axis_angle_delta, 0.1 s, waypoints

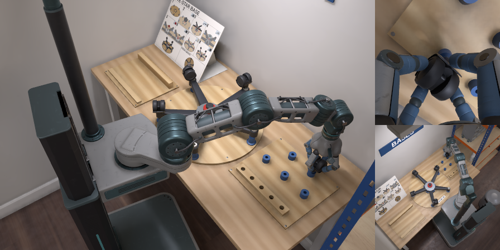R 682 -284 62, 0 0 -100, -19 98 0, 47, tips 0 -32 157, 36 0 158, 0 34 157, -35 0 157. Base. Camera -83 -820 1130, 27 63 -73, 91 -41 -1

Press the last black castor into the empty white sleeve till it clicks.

position: 0.0 0.0 0.0; rotation: 0.61 -0.16 0.78 0.6; gripper: 4.3; thumb: 0.0 0.1 0.0; index: 0.0 0.0 0.0; middle: 0.0 -0.1 0.0; ring: 0.3 0.0 0.0
base: 0.0 0.0 0.0
